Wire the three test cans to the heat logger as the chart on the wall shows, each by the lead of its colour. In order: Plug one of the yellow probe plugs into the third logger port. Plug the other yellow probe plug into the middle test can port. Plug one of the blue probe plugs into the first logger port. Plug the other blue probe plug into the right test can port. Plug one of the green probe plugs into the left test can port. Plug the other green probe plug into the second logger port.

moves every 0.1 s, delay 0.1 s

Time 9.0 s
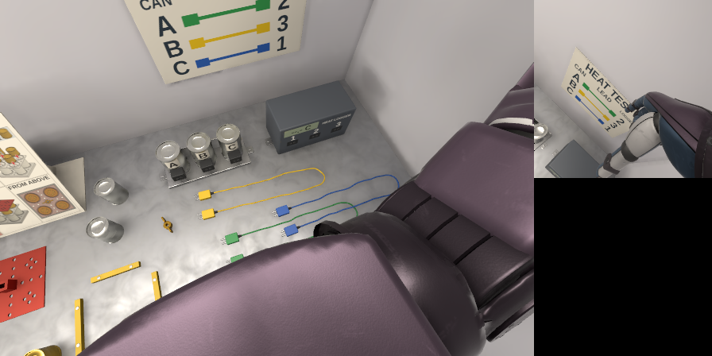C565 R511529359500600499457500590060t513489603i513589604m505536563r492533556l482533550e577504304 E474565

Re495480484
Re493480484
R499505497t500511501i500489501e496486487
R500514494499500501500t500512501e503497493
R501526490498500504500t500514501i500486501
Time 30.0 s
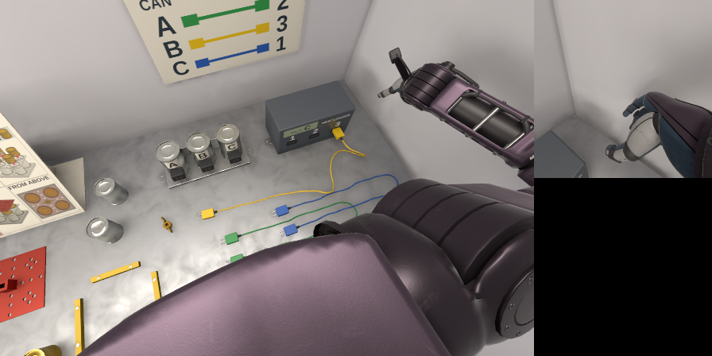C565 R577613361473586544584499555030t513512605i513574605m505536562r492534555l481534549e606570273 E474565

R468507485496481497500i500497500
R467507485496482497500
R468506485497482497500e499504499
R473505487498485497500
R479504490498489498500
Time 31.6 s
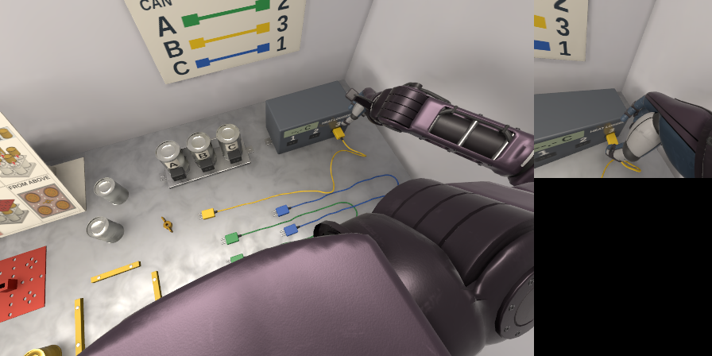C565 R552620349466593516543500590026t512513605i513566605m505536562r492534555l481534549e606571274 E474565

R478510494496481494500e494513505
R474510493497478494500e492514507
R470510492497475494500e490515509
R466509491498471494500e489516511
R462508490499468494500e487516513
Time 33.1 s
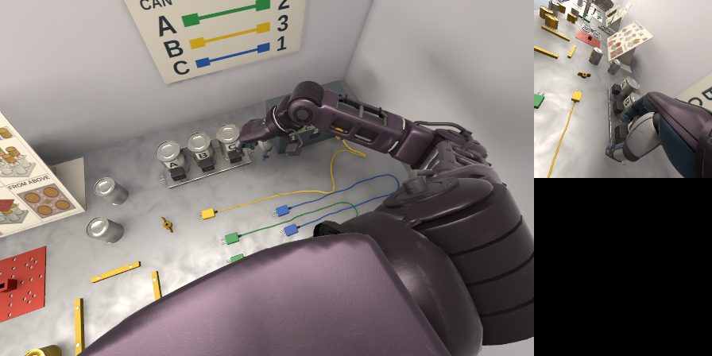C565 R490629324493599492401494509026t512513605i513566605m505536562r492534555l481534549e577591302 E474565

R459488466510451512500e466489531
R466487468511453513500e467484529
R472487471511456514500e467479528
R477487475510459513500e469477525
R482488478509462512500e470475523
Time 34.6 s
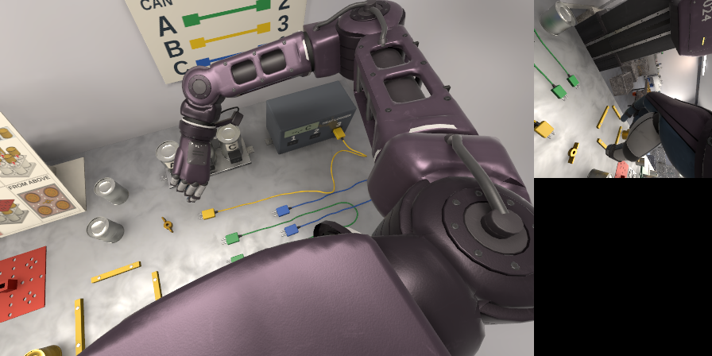C565 R461614298450586487521497402026t512512605i513566605m505536562r492534555l481534549e538558332 E474565

R499498500501496502500
hold
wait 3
R500500498
hold
R500500498
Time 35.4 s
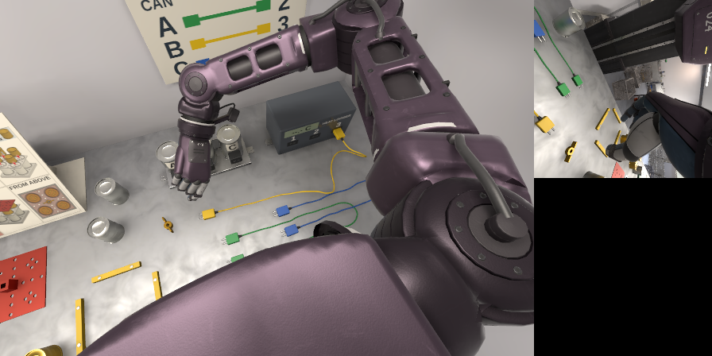C565 R461614299449584485528500404026t512512605i513566605m505536562r492534555l481534549e537556332 E474565

hold
R499500498
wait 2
R500506499
R500515499e497504500
R499526499e495510499
R499535499
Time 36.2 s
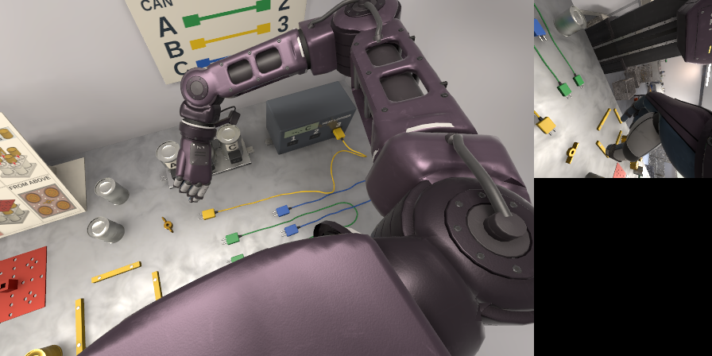C565 R461617299449585485528500404026t512512605i513566605m505536562r492534555l481534549e536557332 E474565

R499543498501500499500
R500547498
R500546499e493527492
R500544499e492525491
R499537499e493523491
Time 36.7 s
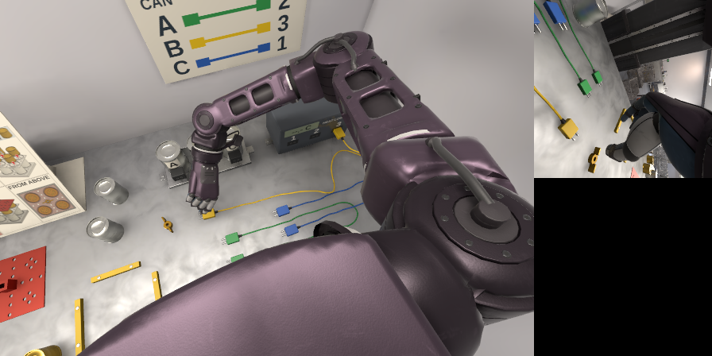C565 R461639299449585485528500404026t512512605i513566605m505536562r492534555l481534549e532570329 E474565

R499527499e495517493
R500515499e497509496
R500506499e500502499
hold
hold
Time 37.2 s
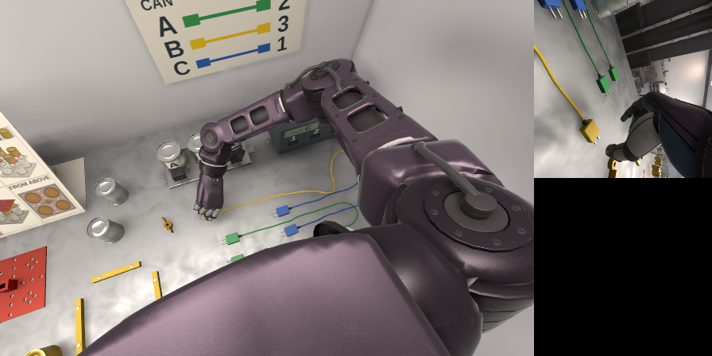C565 R461652299449585485528500404026t512512605i513566605m505536562r492534555l481534549e530578326 E474565

R500504499
R500509499
R500515499
R500520499500501501500
R500524499
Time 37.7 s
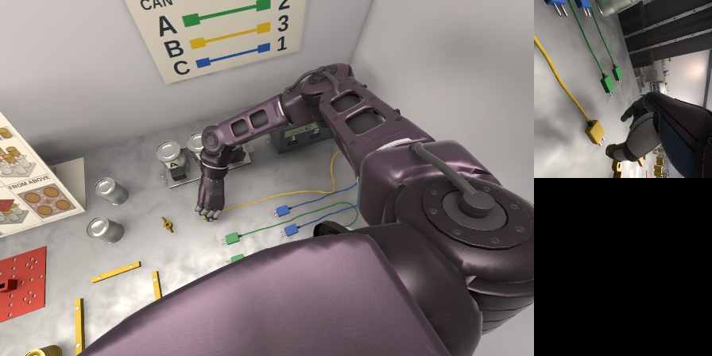C565 R461655299449585486528500404026t512512605i513566605m505536562r492534555l481534549e529580325 E474565

R500523499t500505500i500495500l501499501
R500516499
R499508499t500505500i500495500
Rt500505499i500495500
Rt500505500
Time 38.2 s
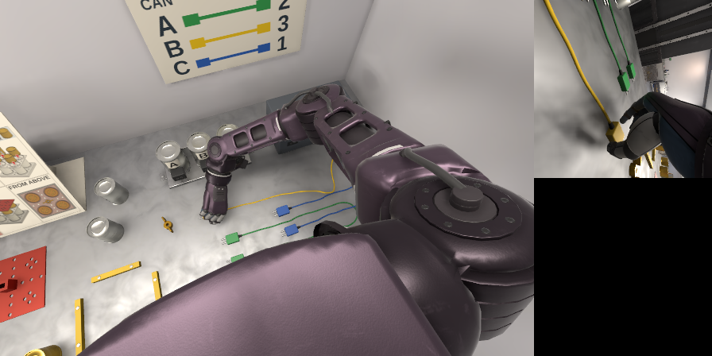C565 R461665299449585486527500404019t513517605i513562605m505536562r492534555l482533550e528587321 E474565

Rt500505500i500495500
Rt500504500i500495500
Rt500505500i500495500
Rt501508498i501492498
Rt502523491i503478491m500500498r500500498l500500498
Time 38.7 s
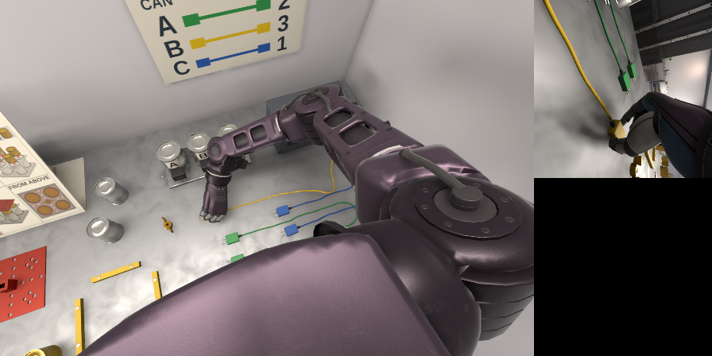C565 R461665299448585486527500404012t513522605i513557606m505536562r492534555l482533550e527587321 E474565

Rt504535482i506466482m500500497
R500497499t505538480i508465480r500500498l501500498e498495503
R500493499t505538480i508464479m500500497r500500498l501500498e499493504
R499489499r500500498
R499486499m500500497r500500498l500500498
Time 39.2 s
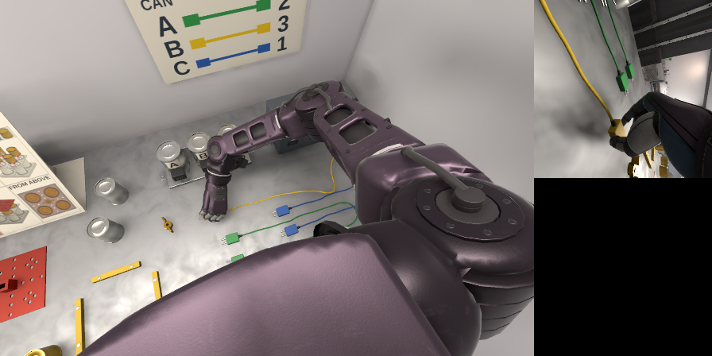C565 R462663299449585486527500404009t513525604i513555605m505536558r492534552l483533547e527585322 E474565

R499485499r500500498l500500498
R500488499
R500493499m500500498r500500498l500501498
hold
hold
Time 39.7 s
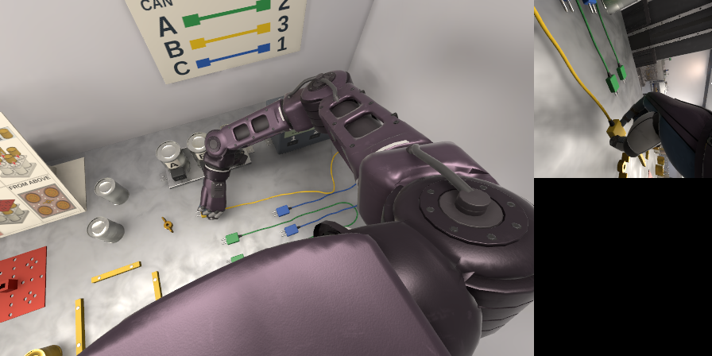C565 R462657299449585486527500404009t513525604i513555605m505537555r492534550l482533544e529582324 E474565

Rt504537480m500501498r500501498l500501499
hold
R499499499
R499497499500503499500
R499494498500508499500
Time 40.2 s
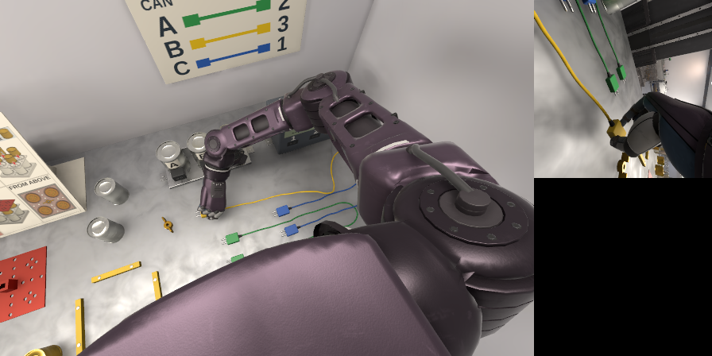C565 R461657299449585486526500404009t512525604i513555605m505537553r492535548l482535543e529582324 E474565

R500491498500513499500
R500488499500516499500r500501499
R499487499500517499500e512486507
R498487499500518499500
R497487500499519499500
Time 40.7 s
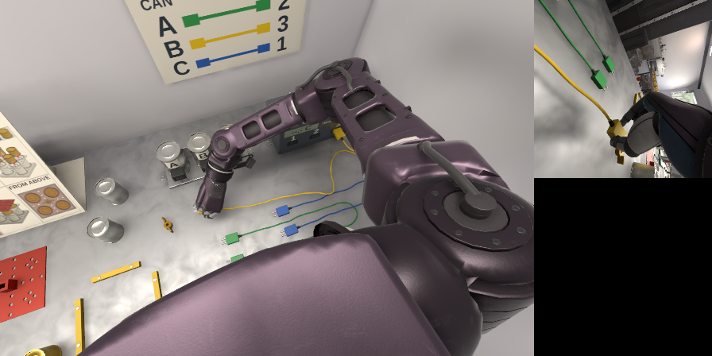C565 R461652299449586500500500400009t512525604i513555605m505537553r492536547l482535543e535577326 E474565

R497488501499519499500
R497488501499518498500
R497488501500518499500
R498488500500518499500e485466509
R500488497498518499500
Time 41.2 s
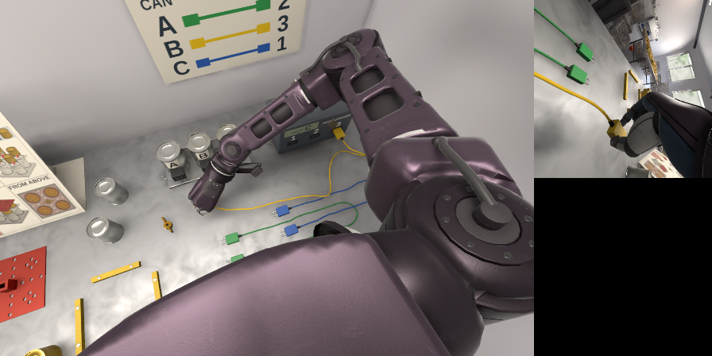C565 R460646301453587516467499406009t512525604i513555605m505537553r492536547l482535543e537568330 E474565

R502488498498518499500e461449505
R504488501499519499500e474461502
R504491506500519499500e492482500
R503494508499519499500e501494500
R501495510499519499500e500495500
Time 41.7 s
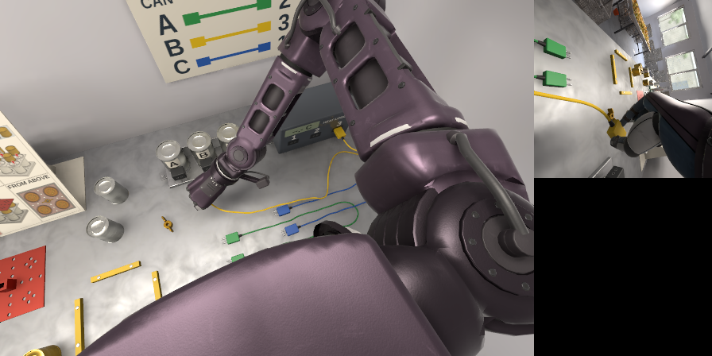C565 R462640303462588528437498422009t512525604i513555605m505537553r492536547l482535543e526548332 E474565

R498498510499518499500e499498500
R496502509499518499500e495503499
R495504509499519499500e494505499
R495505508499518499500
R495505508499517500500
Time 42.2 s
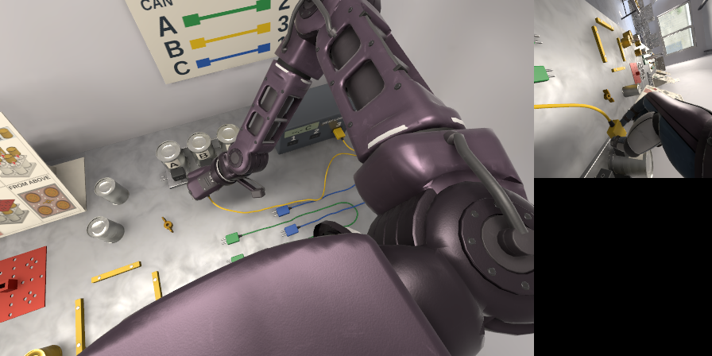C565 R462641308475590537415498448009t512525604i513555605m505537553r492536547l482535543e524549332 E474565

R496504506499514500500
R497503504500510500500
Re494500499
R498500500500502500500
hold
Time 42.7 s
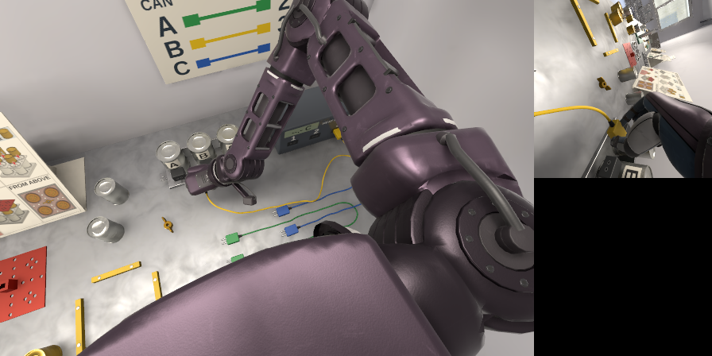C565 R460643311482590540407497464009t512525604i513555605m505537553r492536547l482535543e521551331 E474565

hold
hold
R501507502
R503514505500501500500
R505521510499502500500
R506523513
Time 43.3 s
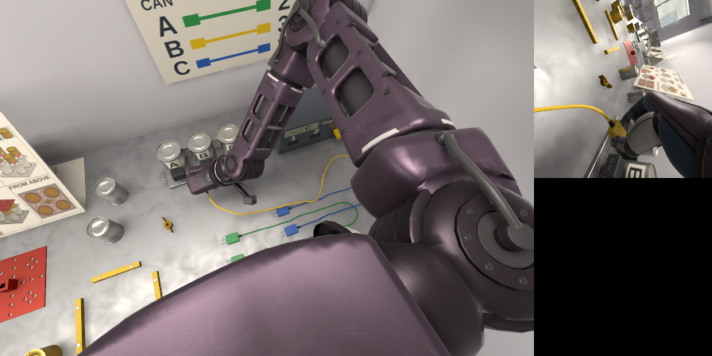C565 R461646313482590540406497465009t512525604i513555605m505537553r492536547l482535543e522553331 E474565

R504519514499501500500
R501512513499501500500
R500505508
hold
hold
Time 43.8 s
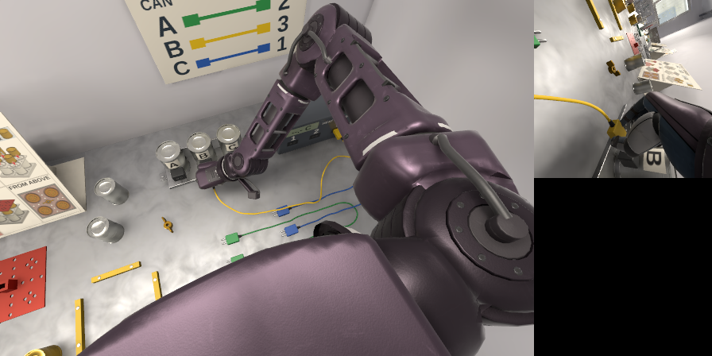C565 R463654319483591538406496467009t512525604i513555605m505537553r492536547l482535543e526560331 E474565

hold
R498500501500501500500
R496500503500501501500
R496500505
R497499507
R497499508500499500500t507537480
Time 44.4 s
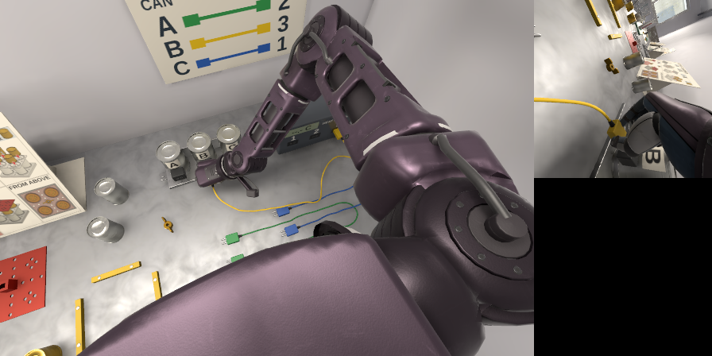C565 R462654321483591538405495468009t512525604i513555605m505537553r492536547l482535543e526561331 E474565

R496499508500498500500
hold
hold
hold
hold
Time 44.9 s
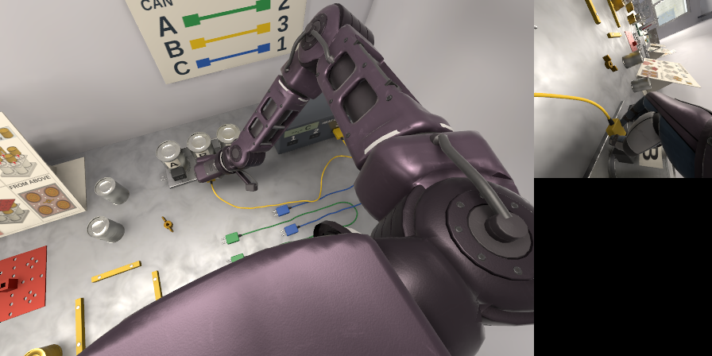C565 R461654324482591538406496466009t515525604i513555605m505537553r492536547l482535543e526560331 E474565

R497500505500491501500t503536481
R497499507500484501500
R498499508501488500500
R497500509501494500500t499536481
R496500508501497501500
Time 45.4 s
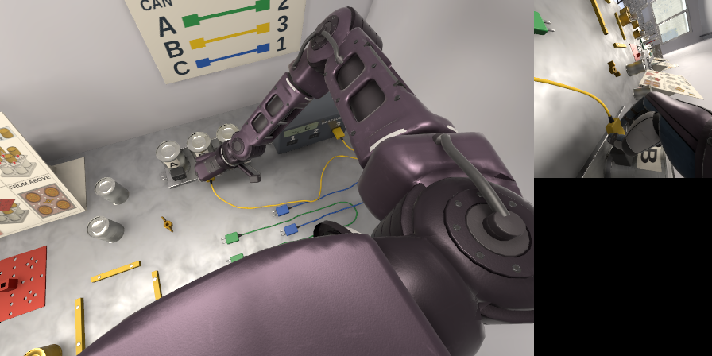C565 R460654325477591534412495453008t518526604i512556605m505537553r492536547l482535543e529562332 E474565

R496501509501497501500t497535482i508462478
R496501509501497501500
R496500509501498501500t495534482
R495500508500499501500
R495501508500499501500t494532483i508460476
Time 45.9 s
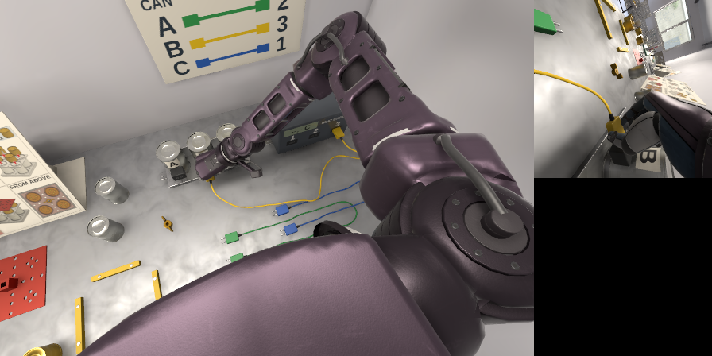C565 R460654326475591533415496447007t520528603i513557605m505537553r492536547l482535543e531563332 E474565

hold
hold
Rt493532483
R495500507
R495500507501499501500
R495500506501494501500t491532483
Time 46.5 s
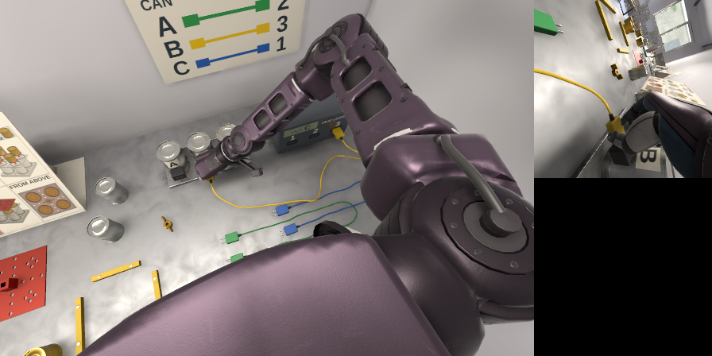C565 R460654326474591532416495446007t519527603i513557605m505537553r492536547l482535543e532564332 E474565

R496500505501489501500
R496500505501495501500
R494500506501504501500i508459475
R493499506501504501500
R493499507501499501500t491532483i507459475
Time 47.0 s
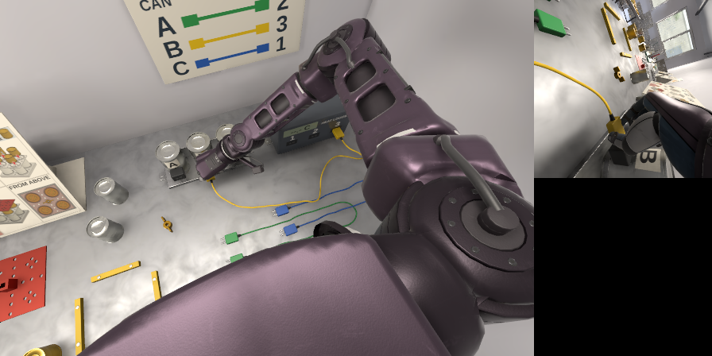C565 R460654326473591531419496442007t518527603i513557605m505537553r492536547l482535543e534565331 E474565

R494500507501497501500
hold
hold
hold
hold
R494500504500502501500
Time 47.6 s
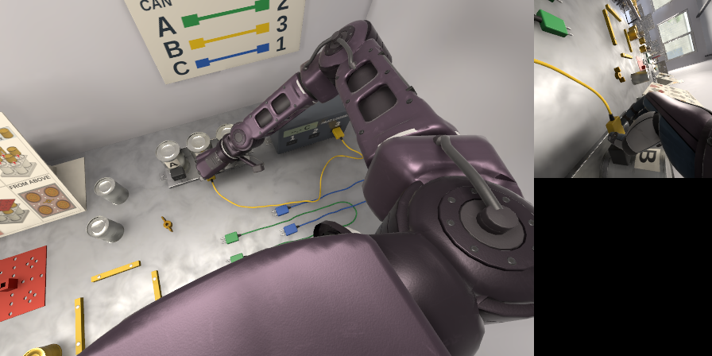C565 R460654326472591530420496440008t518527603i514557605m505537553r492536547l482535543e534566331 E474565

R494500503500504501500
R493500504501506501500
R493499506501508501500
R493499506501504501500
R493500507501499501500
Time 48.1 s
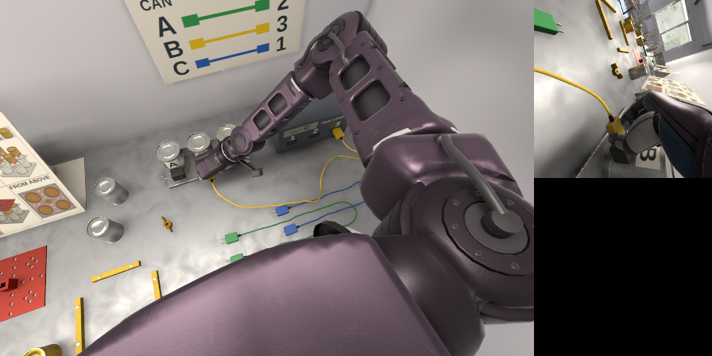C565 R460653326475591533415495447008t517526604i514557605m505537553r492536547l482535543e531563332 E474565

R494500507501497501500
hold
hold
hold
hold
R496500502t496518494i503477492
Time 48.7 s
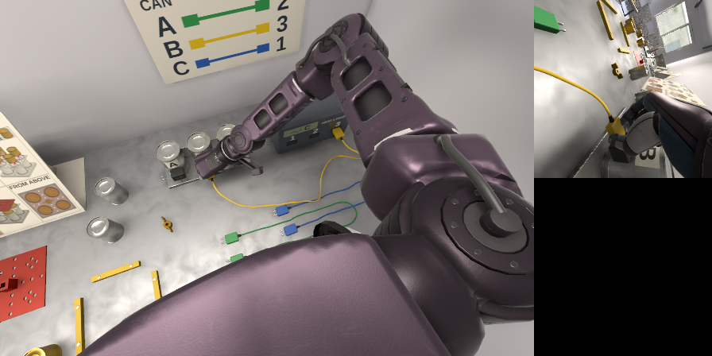C565 R460654326474591532416496445008t516526604i514557605m505537553r492536547l482535543e532564332 E474565

R499500499t500501500i500499500
Rt500498500i499502500
Rt499497500i498504500
Rt498489500i499510500m500499502r500500501l500500501
Rt496488500i499509500m500500505r500499505l501498502
